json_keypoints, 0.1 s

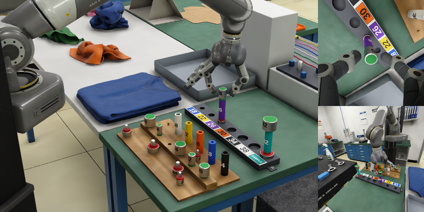R 635 -362 150, -2 10 -99, -28 95 10, 38, tips 0 -32 175, 30 117 163, 0 29 178, -30 114 165. Base. Camera -796 -890 879, 78 42 -46, 47 -88 -2
{"arm": {"points": [638.0, -374.0, 269.8, 643.6, -389.5, 147.5, 627.2, -334.4, 153.4], "thumb": [0.0, -31.7, 175.1], "index": [30.3, 117.1, 163.4], "middle": [0.0, 29.4, 177.7], "ring": [-30.3, 114.4, 165.4]}, "base": [0.0, 0.0, 0.000]}

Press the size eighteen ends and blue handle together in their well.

{"arm": {"points": [638.1, -374.1, 292.7, 642.0, -384.0, 170.9, 629.0, -340.2, 175.6], "thumb": [0.0, -29.7, 176.1], "index": [30.3, 125.0, 156.4], "middle": [0.0, 27.4, 178.7], "ring": [-30.3, 124.4, 156.4]}}
